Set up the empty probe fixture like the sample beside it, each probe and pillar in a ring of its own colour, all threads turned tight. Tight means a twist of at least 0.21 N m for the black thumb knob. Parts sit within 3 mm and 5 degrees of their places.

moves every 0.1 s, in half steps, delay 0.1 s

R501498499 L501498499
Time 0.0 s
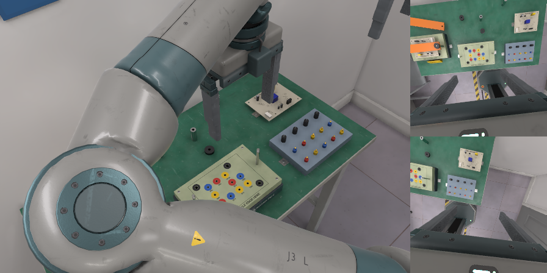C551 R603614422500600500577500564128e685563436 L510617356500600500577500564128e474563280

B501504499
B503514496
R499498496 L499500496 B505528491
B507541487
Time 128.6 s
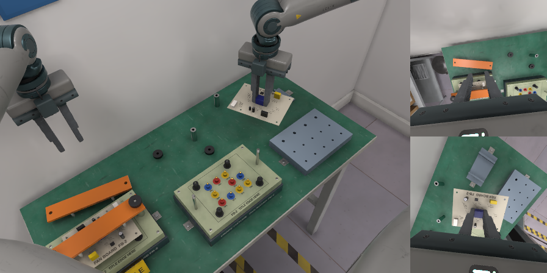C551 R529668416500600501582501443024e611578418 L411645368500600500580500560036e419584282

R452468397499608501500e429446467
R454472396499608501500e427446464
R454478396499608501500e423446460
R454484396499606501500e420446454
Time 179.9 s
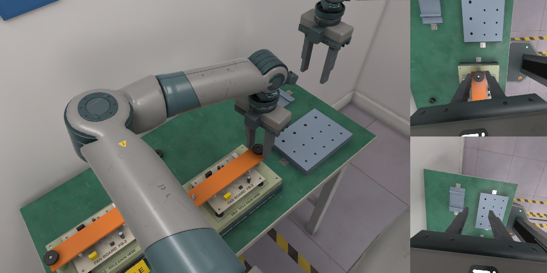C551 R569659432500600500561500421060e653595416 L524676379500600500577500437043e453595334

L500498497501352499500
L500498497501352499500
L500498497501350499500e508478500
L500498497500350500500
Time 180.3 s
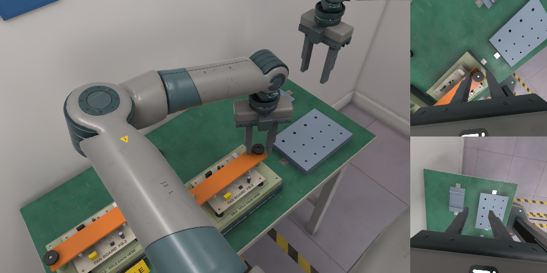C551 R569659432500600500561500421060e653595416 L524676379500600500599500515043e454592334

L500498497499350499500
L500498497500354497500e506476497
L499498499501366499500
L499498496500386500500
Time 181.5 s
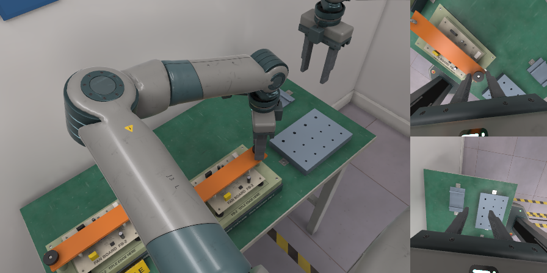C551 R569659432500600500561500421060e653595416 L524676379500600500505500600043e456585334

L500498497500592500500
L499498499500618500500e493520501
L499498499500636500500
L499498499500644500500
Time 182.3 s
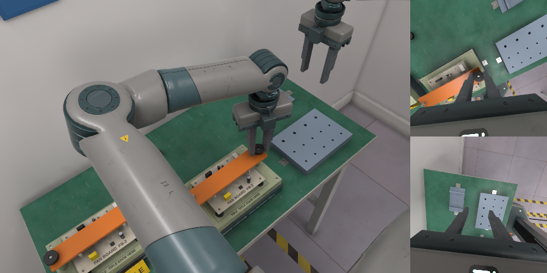C551 R569659432500600500561500421060e653595416 L524676379500600500598500518030e454592334

L500498497503646500500e496522501
L500498497501648499500
L501498499500648500500
L501498499500648500500e496520501
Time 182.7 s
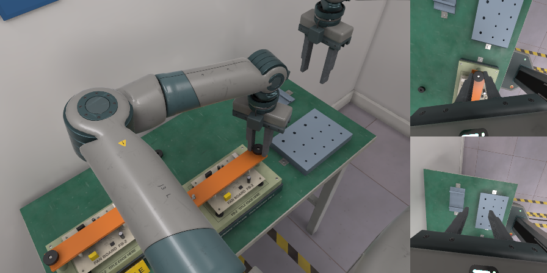C551 R569659432500600500561500421060e653595416 L524676379500600500580500440030e453595334

L501498499501646501500
L501498499500646500500
L500498497500646500500e499514501
L500498497500646500500
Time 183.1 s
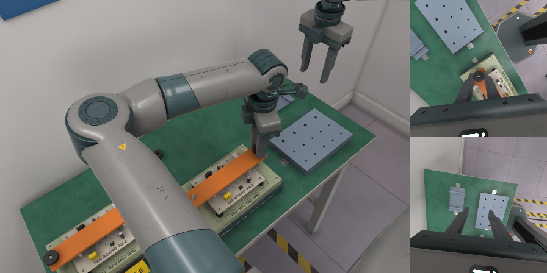C551 R569659432500600500561500421060e653595416 L524676379500600500510500401030e452598334

L500498497500648500500
L500498497500648500500
L502498496500648500500e499516501
L502498496500646500500
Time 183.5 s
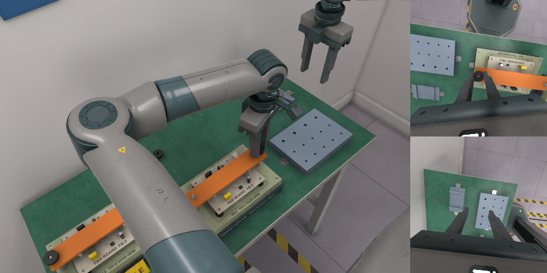C551 R569659432500600500561500421060e653595416 L524676379500600500433500426030e452600335

L502498496500646500500
L502498496500646500500e499516501
L500498497500648500500
L500498497501644501500
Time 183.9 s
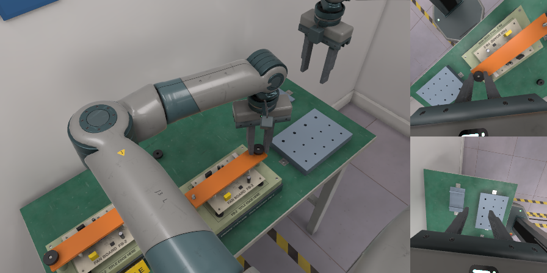C551 R569659432500600500561500421060e653595416 L524676379500600500400500499030e451603335

L499500496501632501500e501508501
L499500496501612501500
L499498496501576501500
hold
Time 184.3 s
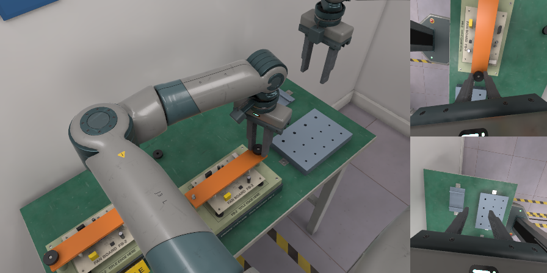C551 R569659432500600500561500421060e653595416 L524676379500600500424500565030e451604335

hold
hold
hold
hold
L499498496500484500514
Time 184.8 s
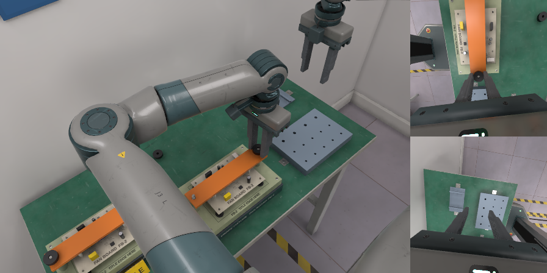C551 R569659432500600500561500421060e653595416 L524676379500600500432500573030e451604335

L499498496500464500500
L500498497500424500500
L500500497500390500500e506490503
L501500499500366500500
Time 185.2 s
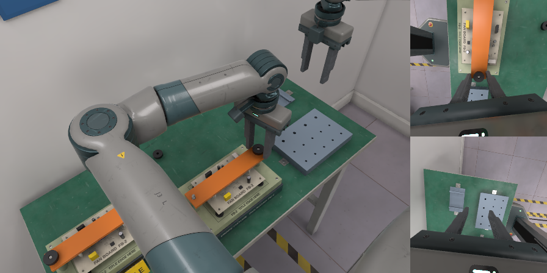C551 R569659432500600500561500421060e653595416 L524676379500600500420500560044e451604335

L499498499500356500500
L499498499500354500500
L497498497500352500500
L500498497500352500500e504490502
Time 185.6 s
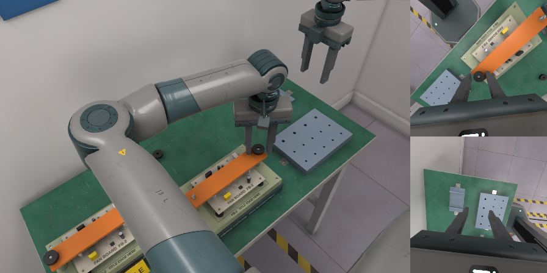C551 R569659432500600500561500421060e653595416 L524676379500600500401500487044e452602335

L500498497500352500500
L500498497500352500500
L500498497501352499500e501486499
L500498497501352499500
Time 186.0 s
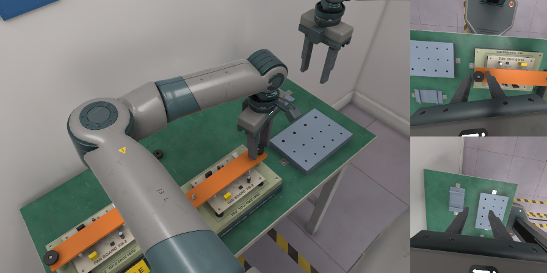C551 R569659432500600500561500421060e653595416 L524676379500600500443500418044e452601335

L499498496500352500500
L500498497500352500500e503486500
L500498497500350500500
L499498499500350500500e507482502
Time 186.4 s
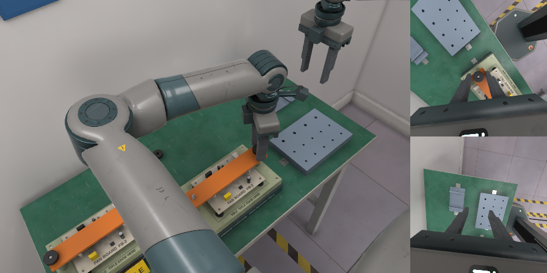C551 R569659432500600500561500421060e653595416 L524676379500600500523500403044e452598334

L500498497500352500500
L500498497500352500500
L500498497501352499500e506482500
L500498497501352499500
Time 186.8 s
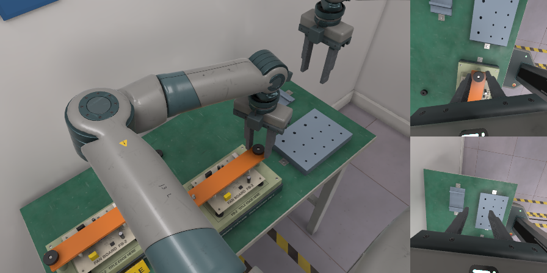C551 R569659432500600500561500421060e653595416 L524676379500600500588500453044e453595334

L499498496501352499500
L500498497500352497500e504482499
L499498499500352500500
L499498499500352500500
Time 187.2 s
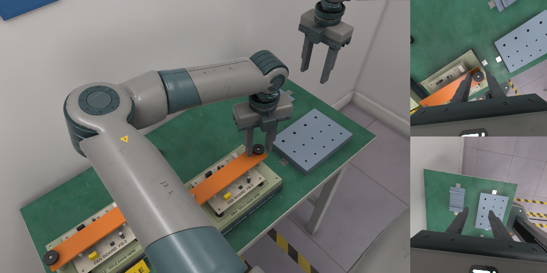C551 R569659432500600500561500421060e653595416 L524676379500600500594500534044e454592334

L500498497500354500500e508478500
L500498497501366499500
L500498497501386499500
L499498496501424499500
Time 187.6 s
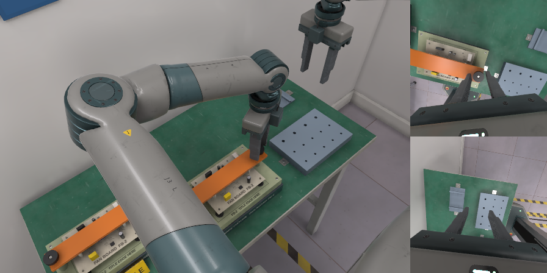C551 R569659432500600500561500421060e653595416 L524676379499600500539500592044e455587334

hold
hold
L500498497500496500500
hold
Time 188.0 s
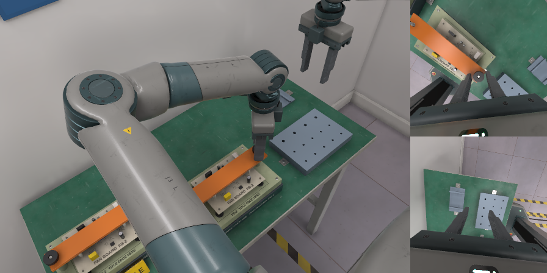C551 R569659432500600500561500421060e653595416 L524676379500600500507500600044e455586334

hold
hold
L500498497500526500479
L500498497500556500500e500510503
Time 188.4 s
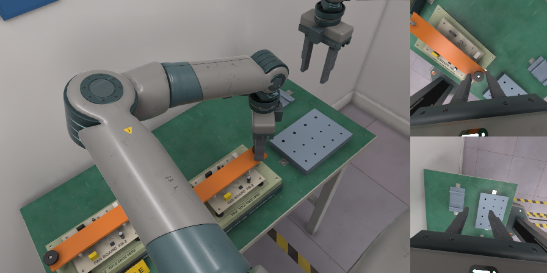C551 R569659432500600500561500421060e653595416 L524676379499600500507500600044e455586334

L499498499500592500500
L499498499500620500500
L499498499500636500500e494524503
L499498499500644500500
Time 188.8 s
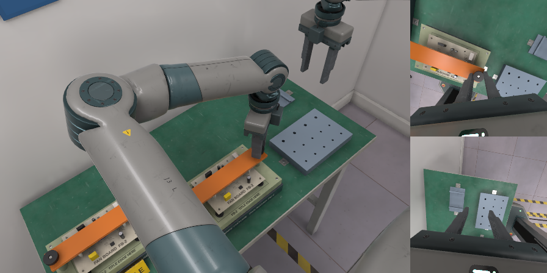C551 R569659432500600500561500421060e653595416 L524676379500600500547500588030e455588334

L499498499500644500490
L499498499500646500500
L499498499500646500500e498524504
L501498499500646500500
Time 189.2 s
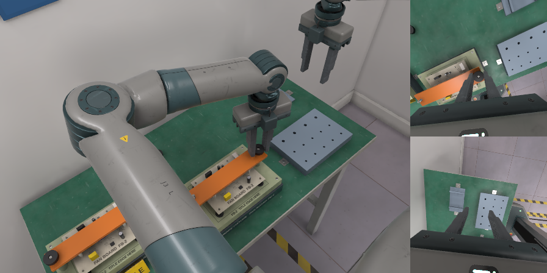C551 R569659432500600500561500421060e653595416 L524676379500600500596500526030e453592334

L501500499501646501500
L501500499500646500500
L501500499500646500500e496520501
L501500499501646499500
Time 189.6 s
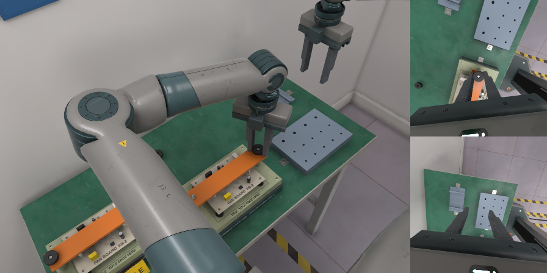C551 R569659432500600500561500421060e653595416 L524676379500600500585500447030e453596334

L501500499501646499500
L501500499501646499500e500518503
L501500499500646500500
L501500499500648500500
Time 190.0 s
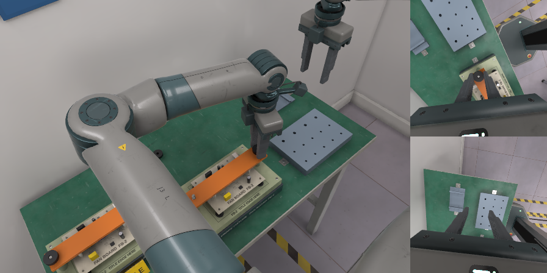C551 R569659432500600500561500421060e653595416 L524676379500600500519500402030e452598334

L501500499500648500500
L500500497500646500500e499516501
L500500497500646500500
L500500497500646500500
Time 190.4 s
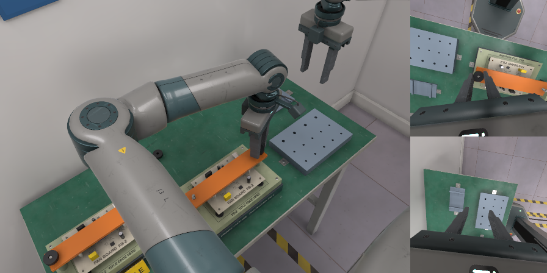C551 R569659432500600500561500421060e653595416 L524676379500600500440500420030e452601335

L500500497500646500500e497514500
L500500497500646500500
L500500497500646500500
L500500497500644500500
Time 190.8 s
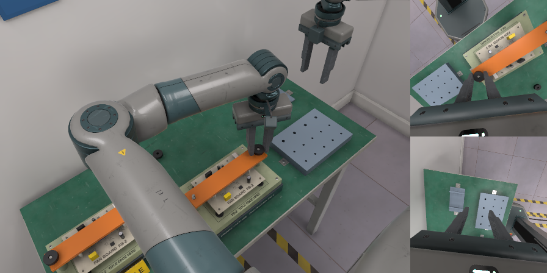C551 R569659432500600500561500421060e653595416 L524676379500600500401500490030e452603335

L500500497500632500500e501506501
L500500497500612500500
L500500497500576500500
hold
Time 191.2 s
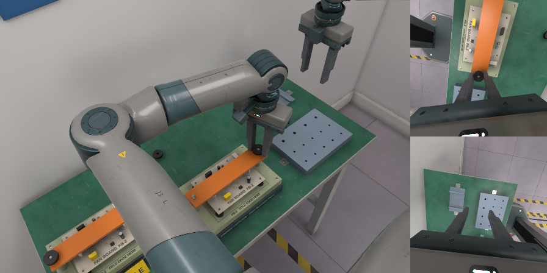C551 R569659432500600500561500421060e653595416 L524676379500600500421500561030e452604335

hold
hold
hold
hold
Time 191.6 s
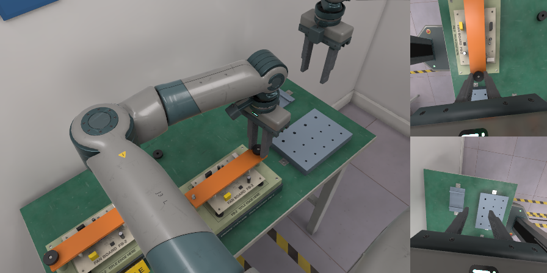C551 R569659432500600500561500421060e653595416 L524676379500600500433500574030e452604335

L500500497500500500513
L500500497500496500500
L500498497500482500500
L500498497501462501500
L499496496501426501500
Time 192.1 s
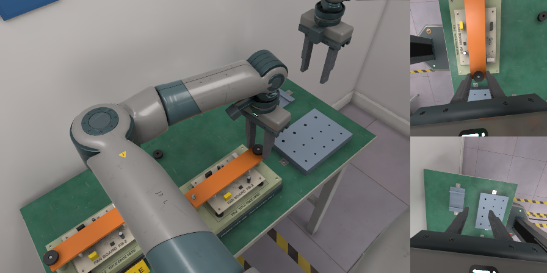C551 R569659432500600500561500421060e653595416 L524677379500600500431500572043e452604335

L499498496500392500500
L500498497501368499500e499494499
L499498499501358499500
L499498499500354500500
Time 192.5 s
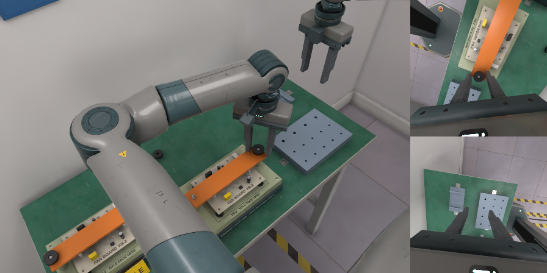C551 R569659432500600500561500421060e653595416 L524677379500600500404500529043e452604335

L500498497500354500500e504488502
L500498497500354500500
L500498497500354500500
L500498497500354500500
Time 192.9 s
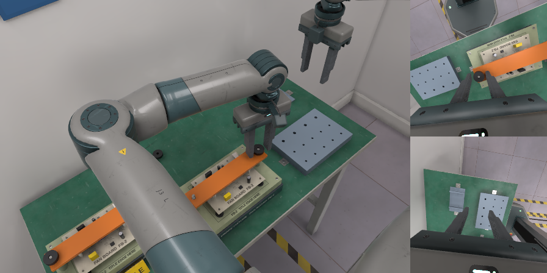C551 R569659432500600500561500421060e653595416 L524676379500600500414500449043e452602335

L500498497501352499500e503488500
L500498497501352499500
L499498496500352500500
L499498496500354500500e503486500
